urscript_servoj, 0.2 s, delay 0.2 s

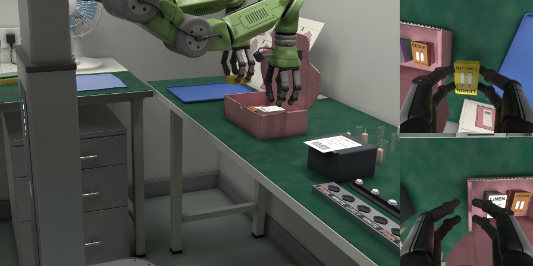R joints -10 -11 56 62 52 -137 -30, 491 -126 868, 0 0 -100, -2 100 0, 21, tips 19 -19 147, 18 18 146, -18 18 147, -18 -18 146. L joints 2 -20 78 39 46 -116 -43, 508 181 862, 5 -11 -99, -15 98 -12, 40, tips 19 28 146, 18 -28 146, -18 -27 146, -18 28 146. Torso joints 736. Base. Camera -285 -1436 1281, 36 88 -32, 93 -37 2
servoj([-0.1719, -0.1902, 0.9845, 1.0760, 0.9003, -2.3860, -0.5166]) # right
rq_move(213) # right
set_thumb([0.019, -0.019, 0.147]) # right
set_index([0.018, 0.018, 0.146]) # right
set_middle([-0.018, 0.018, 0.147]) # right
set_ring([-0.018, -0.018, 0.146]) # right
servoj([0.0273, -0.3413, 1.3616, 0.6863, 0.7950, -2.0320, -0.7487]) # left
rq_move(174) # left
set_thumb([0.019, 0.028, 0.146]) # left
set_index([0.018, -0.028, 0.146]) # left
set_middle([-0.018, -0.027, 0.146]) # left
set_ring([-0.018, 0.028, 0.146]) # left
set_torso([0.736])
set_base([0.000, 0.000, 0.0000])

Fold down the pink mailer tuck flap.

servoj([-0.1913, -0.1703, 0.9064, 1.0809, 0.8349, -2.2878, -0.5637]) # right
rq_move(212) # right
set_thumb([0.019, -0.018, 0.147]) # right
set_index([0.018, 0.019, 0.146]) # right
set_middle([-0.018, 0.019, 0.147]) # right
set_ring([-0.018, -0.019, 0.146]) # right
servoj([-0.1970, -0.3191, 1.3555, 0.6651, 0.7766, -1.9956, -0.6768]) # left
rq_move(205) # left
set_thumb([0.019, 0.012, 0.141]) # left
set_index([0.018, -0.005, 0.139]) # left
set_middle([-0.018, -0.005, 0.139]) # left
set_ring([-0.018, 0.004, 0.138]) # left
set_base([0.000, 0.000, 0.0001])
